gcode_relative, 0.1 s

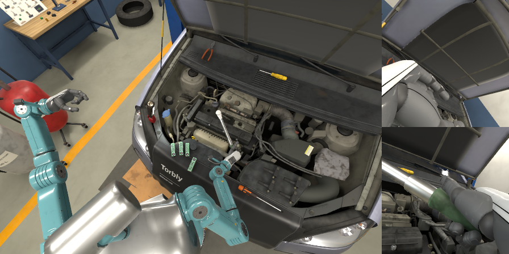R 257 -579 944, 47 -47 -75, -8 -87 49, 0, tips 67 97 75, 21 37 73, 5 33 62. L 531 37 1460, -73 -68 -1, -68 73 0, 25, tips 15 -19 124, 15 -74 125, 6 -43 74. Base. Camera -33 -241 2006, 46 -13 -88, -38 -92 -7

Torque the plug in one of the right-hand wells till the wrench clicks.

T1 G91 G1 X0.9 Y3.2 Z-1.0 A0.4 B-0.1 C-0.6 S0.0
T2 G91 G1 X0.0 Y0.0 Z0.0 A0.0 B0.0 C0.0 S25.1
